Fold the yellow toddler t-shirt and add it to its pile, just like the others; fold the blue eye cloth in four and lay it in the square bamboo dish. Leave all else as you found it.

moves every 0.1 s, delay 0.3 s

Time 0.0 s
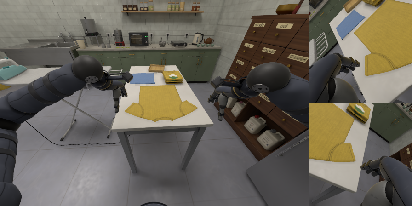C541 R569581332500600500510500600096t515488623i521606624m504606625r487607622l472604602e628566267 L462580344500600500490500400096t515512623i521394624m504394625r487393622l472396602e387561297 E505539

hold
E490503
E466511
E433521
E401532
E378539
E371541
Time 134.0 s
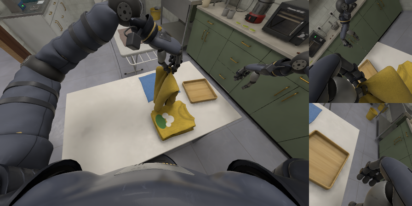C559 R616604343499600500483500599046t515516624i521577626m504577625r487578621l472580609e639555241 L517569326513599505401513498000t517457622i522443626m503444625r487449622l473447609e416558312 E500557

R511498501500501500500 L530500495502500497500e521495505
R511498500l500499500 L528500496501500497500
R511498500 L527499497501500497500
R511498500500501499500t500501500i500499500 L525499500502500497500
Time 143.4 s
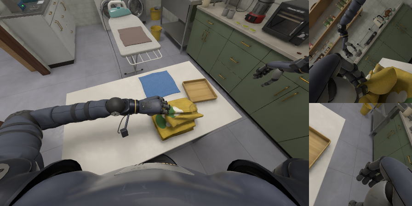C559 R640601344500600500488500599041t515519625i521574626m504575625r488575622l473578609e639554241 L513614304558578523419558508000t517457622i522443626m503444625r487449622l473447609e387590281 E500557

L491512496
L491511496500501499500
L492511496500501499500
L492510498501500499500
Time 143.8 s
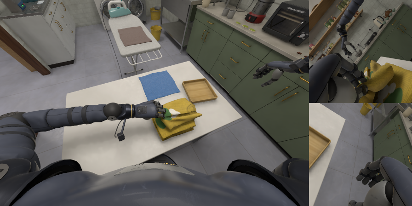C559 R640601344500600500488500599041t515519625i521574626m504575625r488575622l473578609e639554241 L508620302560576524421560508000t517457622i522443626m503444625r487449622l473447609e383587279 E500557

L493510497
L493509497500500499500
L493509497
L494508497500500499500
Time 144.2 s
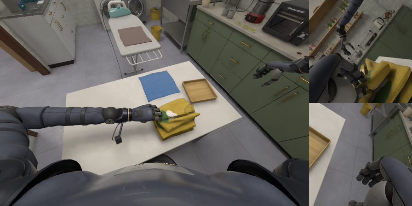C559 R640601344500600500488500599041t515519625i521574626m504575625r488575622l473578609e639554241 L505624301562575525422561509000t517457622i522443626m503444625r487449622l473447609e381580281 E500557

L495507497
L495507498
L495506498
L496505498501500499500
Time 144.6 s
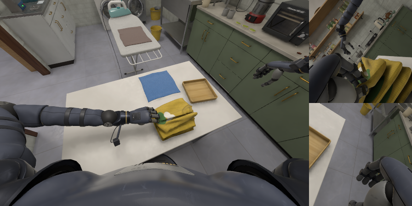C559 R640601344500600500488500599041t515519625i521574626m504575625r488575622l473578609e639554241 L502628300563574525422563509000t517457622i522442626m503444625r487449622l473447609e381577282 E500557

hold
hold
hold
hold
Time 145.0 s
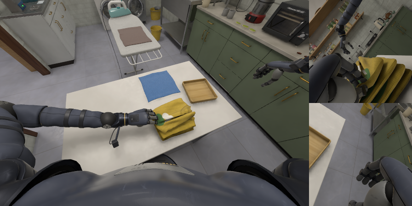C559 R640601344500600500488500599041t515519625i521574626m504575625r488575622l473578609e639554241 L500631299563573525423563510000t517457622i522442626m503444625r487449622l473447609e380576282 E500557

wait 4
R496500497500498500500
R491500494500496500500
R488500491500495500500
R486500490500494501500
R485500489500493501500
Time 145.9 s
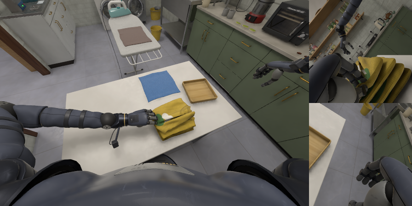C559 R639601343499600500487500599041t515519625i521574626m504575625r488575622l473578609e639554240 L500631299563573525423563510000t517457622i522442626m503444625r487449622l473447609e380576282 E500557

R483501489500492501500
R482501487500491502500
R481501486500490502500
R479502486500489502500
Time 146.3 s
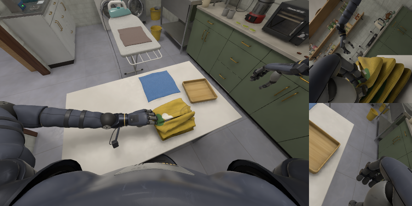C559 R634601339499600500478500598041t515519625i521574626m504575625r488575622l473578609e639553237 L500631299563573525423563510000t517457622i522442626m503444625r487449622l473447609e380576282 E500557

R478503486500489502500
R477503485500489502500
R477503485499488501500
R477503485499487501500
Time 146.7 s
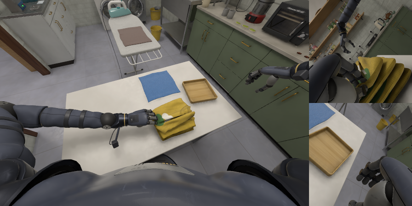C559 R625602334497600500464499593041t515519625i521574626m504575625r488575622l473578609e639551233 L500631299563573525423563510000t517457622i522442626m503444625r487449622l473447609e380576282 E500557

R476504486500487502500
R476504486500487502500
R476504487500487502500
R476505488500487502500
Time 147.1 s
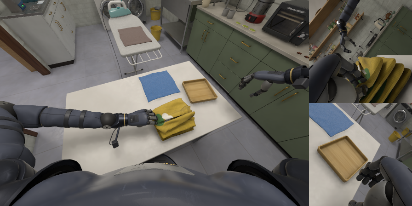C559 R615603327495600499448499585041t515519625i521574626m504575625r488575622l473578609e639549230 L500631299563573525423563510000t517457622i522442626m503444625r487449622l473447609e380576282 E500557

R476505489500487502500
R476505489500487503500
R477506489501488504500
R477508490503488504500
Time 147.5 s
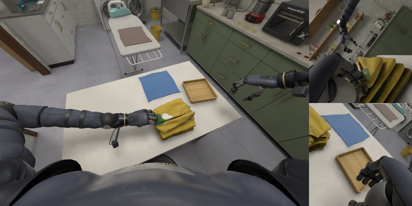C559 R605605322493600498432497574041t515519625i521574626m504575625r488575622l473578609e639549230 L500631299563573525423563510000t517457622i522442626m503444625r487449622l473447609e380576282 E500557

R478508490503488504500
R478508491503489504500
R479509492502489504500
R480510492502489503500
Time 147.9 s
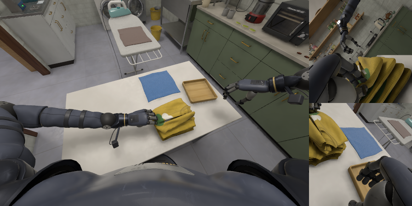C559 R594608317489599499420492560041t515519625i521574626m504575625r488575622l473578609e639549230 L500631299563573525423563510000t517457622i522442626m503444625r487449622l473447609e380576282 E500557

R481510492502490503500
R483510492502490503500
R483510493502490504500
R484510495503491503500
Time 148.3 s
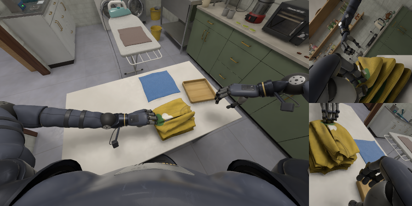C559 R585612314484599500412485545041t515519625i521574626m504575625r488575622l473578609e639551233 L500631299563573525423563510000t517457622i522442626m503444625r487449622l473447609e380576282 E500557

R485510495502492503500
R486510495502492503500
R488509496502493502500
R490507498502494502500
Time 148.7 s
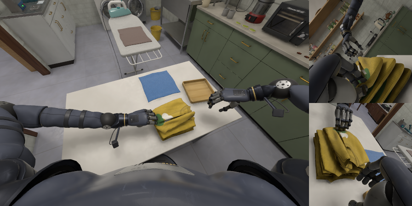C559 R578616311479598501407480531041t515519625i521574626m504575625r488575622l473578609e639553236 L500631299563573525423563510000t517457622i522442626m503444625r487449622l473447609e380576282 E500557

R490507498501494502500
R492506498501495502500
R494505498501496501500
R497503499
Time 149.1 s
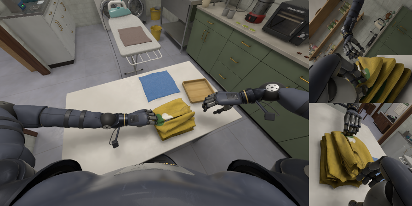C559 R572620309476597501405476520041t515519625i521574626m504575625r488575622l473578609e639556239 L500631299563573525423563510000t517457622i522442626m503444625r487449622l473447609e380576282 E500557

R498501499500499500500
hold
R500500500
hold
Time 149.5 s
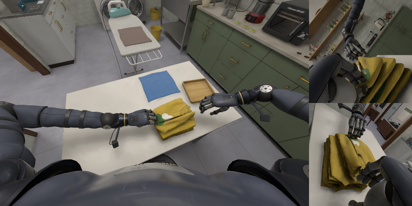C559 R569622309474597501405474515041t515519625i521574626m504575625r488575622l473578609e639558241 L500631299563573525423563510000t517457622i522442626m503444625r487449622l473447609e380576282 E500557

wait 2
L500501500
Re500495502 Le502497501
hold
R500501500e499491504 Le503493502
Re499490505 Le504492503
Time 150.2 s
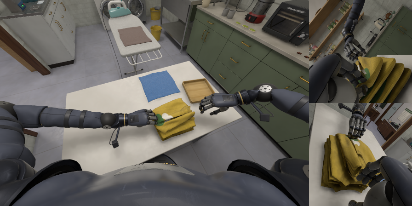C559 R569623309474597501404474514041t515519625i521574626m504575625r488575622l473578609e639558241 L500631299563573525423563510000t517457622i522442626m503444625r487449622l473447609e380576282 E500557

Re499488505 Le505490503
Re499489505 Le505491503
Re499488506 Le506490504
Re499489506 Le506490503
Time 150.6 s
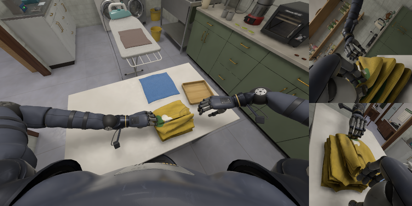C559 R569628309474596501404474514041t515519625i521574626m504575625r488575622l473578609e638559243 L500637299563573525423563510000t517457622i522442626m503444625r487449622l473447609e382579283 E500557

Re498488506 Le507490503
Re498488506 Le507489503
Re498488506 Le507489503
Re498488506 Le508490503
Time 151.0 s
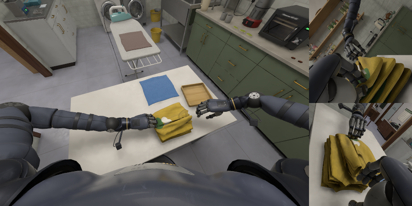C559 R569635309474596501405474514041t515519625i521574626m504575625r488575622l473578609e638562245 L500644299563573525423563510000t517457622i522442626m503444625r487449622l473447609e384582284 E500557

Re498489506 Le507490502
Re497489506 Le508490502
Re497488507 Le509489502
Re497488507 Le509489502
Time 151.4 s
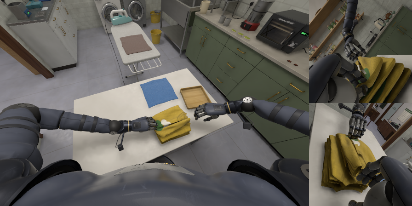C559 R569644309474596501405474514041t515519625i521574626m504575625r488575622l473578609e637565248 L500653299563573525423563510000t517457622i522442626m503444625r487449622l473447609e387586286 E500557

R500500500e497489506 Le509489502
Re497491505 Le508490502
R500499500e497492504 Le506492501
Re498494503 Le504495500
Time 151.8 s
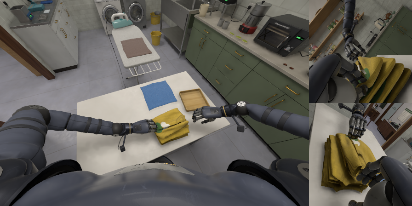C559 R569653309474596501405474514041t515519625i521574626m504575625r488575622l473578609e636570251 L500662299563573525423563510000t517457622i522442626m503444625r487449622l473447609e391590287 E500557

L500499500
R500499500e499498501 Le501497500
hold
hold
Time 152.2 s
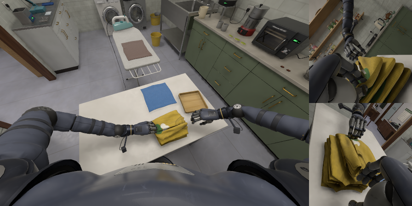C559 R569659309474596501405474514041t515519625i521574626m504575625r488575622l473578609e635572253 L500668299563573525423563510000t517457622i522442626m503444625r487449622l473447609e394593287 E500557

hold
hold
hold
hold
R498497499499502499500
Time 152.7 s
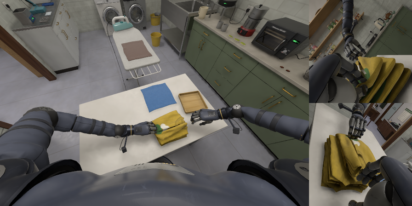C559 R569660309474597501404474514041t515519625i521574626m504575625r488575622l473578609e634573253 L500669299563573525423563510000t517457622i522442626m503444625r487449622l473447609e394593287 E500557

R497495498499505498500
R495494498498507497500
R494493497498509496500i500501500m500501500r500501500
R493492497497510496500
R493492497497511495500t500499500l500501500
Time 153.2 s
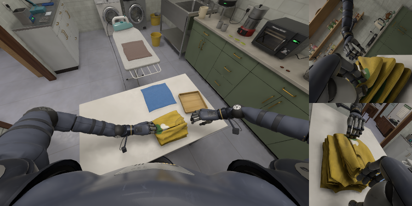C559 R569659308476597501405476519041t515519625i521574626m504575625r488575622l473578609e635571252 L500669299563573525423563510000t517457622i522442626m503444625r487449622l473447609e394593287 E500557

R492492496496512495500
R491491496496512495500i500501500m500501500r500501500
R490492497496513494500
R489494497496514494500t500499500i500501500m500501500r500501500l500501500
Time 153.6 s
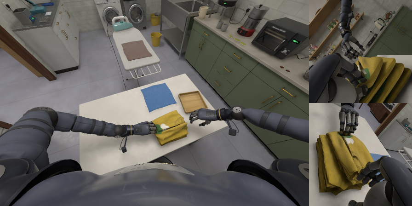C559 R566656307483598500408484535042t515518625i521575626m504575625r488576622l473578609e636568250 L500669299563573525423563510000t517457622i522442626m503444625r487449622l473447609e394593287 E500557

R489495497496515494500r500501500
R489497498496514494500
R489498499497513494500
R489499498498513495500
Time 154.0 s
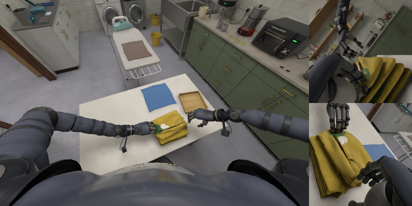C559 R562653305491599496415494553044t515518625i521576626m504577625r488577622l472579609e637565250 L500669299563573525423563510000t517457622i522442626m503444625r487449622l473447609e394593287 E500557

R489500498498512496500
R489501498498511496500
R489501499498510496500
R489501499498510497500
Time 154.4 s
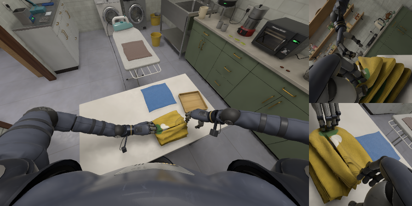C559 R557652304497600493427503568044t515517625i521576626m504577625r488577621l472579609e636567252 L500669299563573525423563510000t517457622i522442626m503444625r487449622l473447609e394593287 E500557

R490502498498509497500e495508511
R491502498499509497500
R492502499499508497500
R492502499499507497500
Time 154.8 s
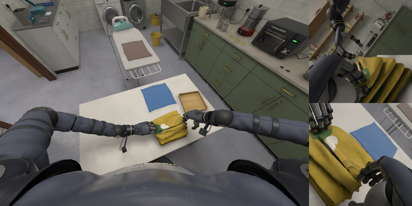C559 R553653304501599490438509578044t515517625i521576626m504577625r488577621l472579609e634571255 L500669299563573525423563510000t517457622i522442626m503444625r487449622l473447609e394593287 E500557

R493502498499505497500
R495502499499504498500
R497502499
R499503499500501500500
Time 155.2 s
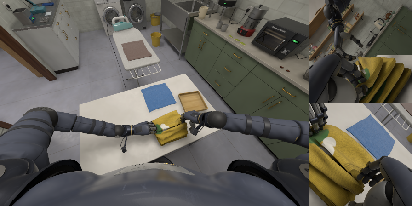C559 R549654303504599488448513584044t515517625i521576626m504577625r488577621l472579609e632576260 L500669299563573525423563510000t517457622i522442626m503444625r487449622l473447609e394593287 E500557

R500504498
R501505498
R501506498
R501507498
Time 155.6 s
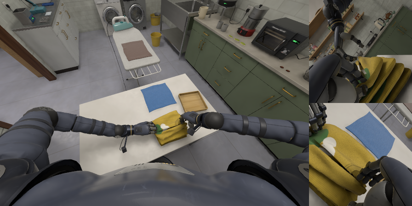C559 R549655303505599487451514586044t515517625i521576626m504577625r488577621l472579609e630578261 L500669299563573525423563510000t517457622i522442626m503444625r487449622l473447609e395593287 E500557

R501507497
R501508497
R501508497
R501508497
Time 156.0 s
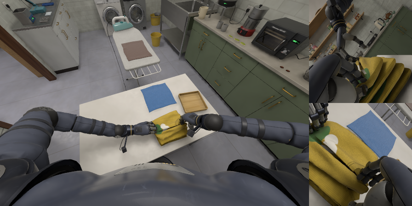C559 R549658302505599487451514586044t515517625i521576626m504577625r488577621l472579609e630579261 L500669299563573525423563510000t517457622i522442626m503444625r487449622l473447609e395593287 E500557

R501508497
R501508497
R500507499
R500507501
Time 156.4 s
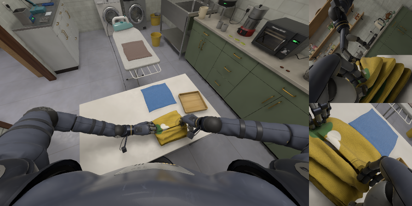C559 R549661300505599487451514586044t515517625i521576626m504577625r488577621l472579609e630580260 L500669299563573525423563510000t517457622i522442626m503444625r487449622l473447609e394593287 E500557

R499506502
R499506502
R499505503
R499503503
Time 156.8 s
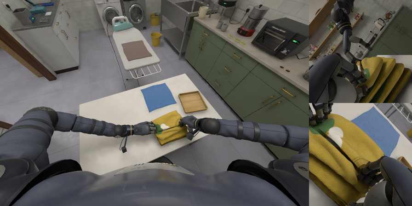C559 R550664300505599487451514586044t515517625i521576626m504577625r488577621l472579609e630581260 L500669299563573525423563510000t517457622i522442626m503444625r487449622l473447609e394593287 E500557

Ri500501500
R500501500
Rm500501500
hold
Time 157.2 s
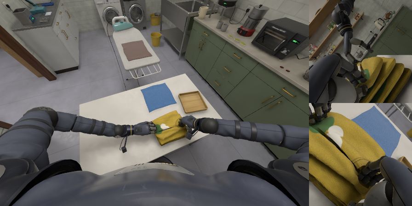C559 R549666301505599487451514586044t515517625i521576626m504576625r488577621l472579609e629583261 L500669299563573525423563510000t517457622i522442626m503444625r487449622l473447609e394593287 E500557

Ri501501499
hold
R500501498500501499500
R501501496500502499500i500502500
R501500496500502500500
R501501496500502500500i500501501
R501501495
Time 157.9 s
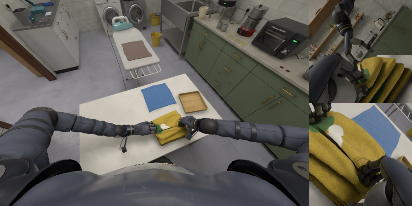C559 R549666301505599487452514586045t515517624i522577625m504577625r488577621l472579609e629583260 L500669299563573525423563510000t517457622i522442626m503444625r487449622l473447609e394593287 E500557

R501501494500502500500i500499501
R501501494500503499500
R500501494500503499500
R500501494500502500500i500498500
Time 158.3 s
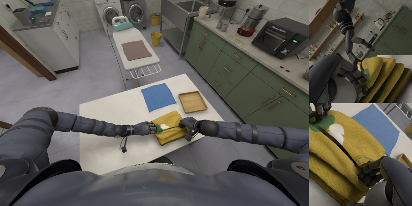C559 R550666299505599487454514588046t515517624i521579626m504577625r488577621l472579609e629583259 L500669299563573525423563510000t517457622i522442626m503444625r487449622l473447609e394593287 E500557

R500502494500503500500
R500502495500503499500i499498499
R500501494500503499500
R500501494500503500500
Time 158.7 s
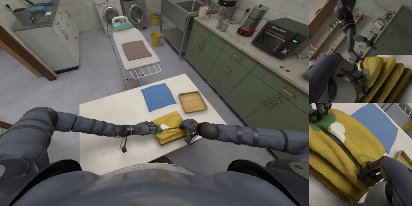C559 R550667296505599487458513590046t515517624i521578626m504577625r488577621l472579609e629584258 L500669299563573525423563510000t517457622i522442626m503444625r487449622l473447609e395593287 E500557

R500501494500503500500i500499500
R499501494500503499500
R499501494500503499500i501500500
R500501494500503500500
